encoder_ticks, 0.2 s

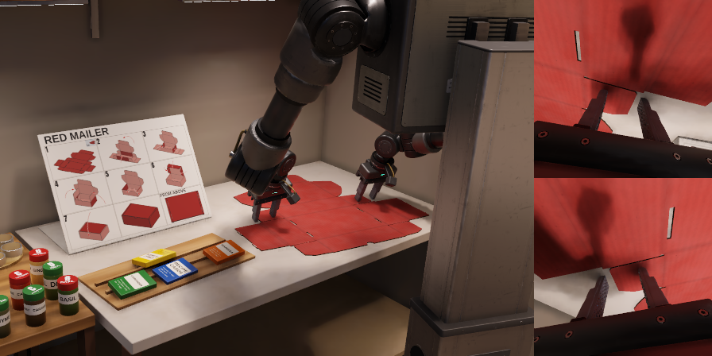R joints 34 3 -24 45 -21 -52 29, 657 -157 17, 37 10 -93, -21 98 2, 46. L joints 24 15 -35 71 -26 -61 72, 580 194 17, 38 1 -92, -21 97 -8, 46. Torso joints 926. Base. Camera -1028 741 741, 89 -30 -34, -31 -95 5
2439,2082,1780,2562,1809,1460,2378,46,2318,2214,1653,2854,1752,1354,2862,46,926,0,0,2048

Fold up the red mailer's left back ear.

2459,2070,1773,2495,1828,1500,2361,46,2333,2197,1640,2823,1767,1363,2856,46,926,0,0,2048
